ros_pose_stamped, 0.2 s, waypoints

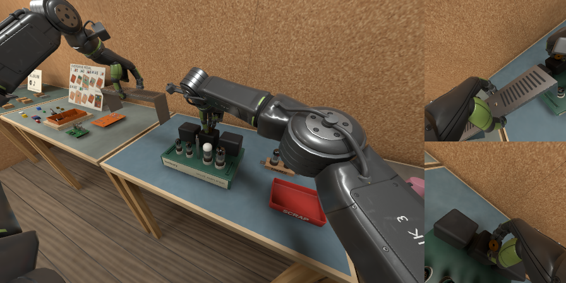R 577 155 146, -1 0 -100, 98 -18 -1, 20, tips 16 31 124, 23 67 125, 6 65 125, -10 43 56, -22 42 51. L 534 429 283, 0 0 -100, -98 18 0, 51, tips 15 -13 125, 24 -79 125, 6 -80 125, -10 -43 55, -22 -42 51. Camera 108 25 445, 78 19 -60, 24 -97 0
right_pose: {position: {x: 0.5766, y: 0.1549, z: 0.1463}, orientation: {x: -0.769, y: -0.639, z: 0.004, w: 0.001}}
right_gripper: {position: 0.0201}
right_thumb: {thumb_x: 0.0155, thumb_y: 0.0311, thumb_z: 0.1238}
right_index: {index_x: 0.0234, index_y: 0.0674, index_z: 0.1249}
right_middle: {middle_x: 0.0060, middle_y: 0.0649, middle_z: 0.1253}
right_ring: {ring_x: -0.0101, ring_y: 0.0430, ring_z: 0.0558}
right_little: {little_x: -0.0220, little_y: 0.0416, little_z: 0.0506}
left_pose: {position: {x: 0.5336, y: 0.4289, z: 0.2832}, orientation: {x: -0.642, y: 0.767, z: -0.001, w: 0.001}}
left_gripper: {position: 0.0514}
left_thumb: {thumb_x: 0.0152, thumb_y: -0.0131, thumb_z: 0.1247}
left_index: {index_x: 0.0241, index_y: -0.0792, index_z: 0.1250}
left_middle: {middle_x: 0.0059, middle_y: -0.0798, middle_z: 0.1254}
left_ring: {ring_x: -0.0102, ring_y: -0.0427, ring_z: 0.0555}
left_little: {little_x: -0.0223, little_y: -0.0420, little_z: 0.0507}

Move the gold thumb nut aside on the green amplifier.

right_pose: {position: {x: 0.5765, y: 0.1544, z: 0.1428}, orientation: {x: -0.769, y: -0.639, z: 0.003, w: 0.001}}
right_gripper: {position: 0.0051}
right_thumb: {thumb_x: 0.0136, thumb_y: 0.0451, thumb_z: 0.1188}
right_index: {index_x: 0.0228, index_y: 0.0633, index_z: 0.1240}
right_middle: {middle_x: 0.0058, middle_y: 0.0540, middle_z: 0.1206}
right_ring: {ring_x: -0.0102, ring_y: 0.0432, ring_z: 0.0558}
right_little: {little_x: -0.0216, little_y: 0.0416, little_z: 0.0505}
left_pose: {position: {x: 0.5334, y: 0.4287, z: 0.2841}, orientation: {x: -0.642, y: 0.767, z: -0.001, w: 0.002}}
left_gripper: {position: 0.0364}
left_thumb: {thumb_x: 0.0161, thumb_y: -0.0263, thumb_z: 0.1233}
left_index: {index_x: 0.0236, index_y: -0.0714, index_z: 0.1239}
left_middle: {middle_x: 0.0064, middle_y: -0.0735, middle_z: 0.1240}
left_ring: {ring_x: -0.0106, ring_y: -0.0421, ring_z: 0.0557}
left_little: {little_x: -0.0219, little_y: -0.0421, little_z: 0.0507}
